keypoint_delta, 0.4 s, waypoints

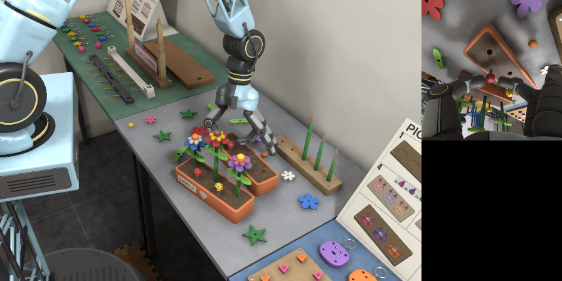R 72 716 882, -7 97 -25, 98 2 -22, 24, tips 0 -25 158, 30 118 163, 0 22 160, -30 116 164. Camera 794, 1 63 78, 100 -2 0

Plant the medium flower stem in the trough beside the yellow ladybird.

R500485500496500502504500500t500500500i500505496m500501500r500508494
